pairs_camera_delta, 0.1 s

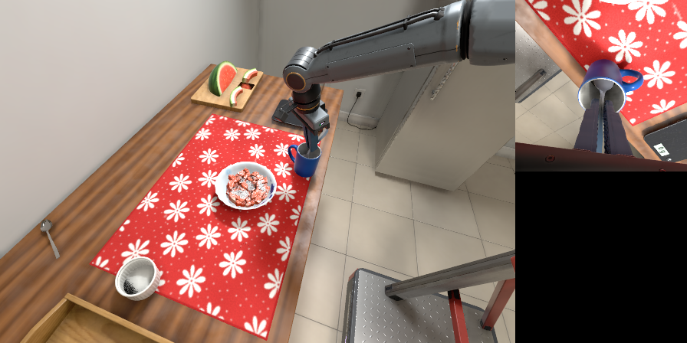R 173 -83 768, 25 54 80, -43 -68 59, 9. Camera 636, 3 -66 -75

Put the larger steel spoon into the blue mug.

position x=-2 y=+8 z=+8 rotation rx=+0.0 ry=-0.2 rz=+0.1 grip=-2
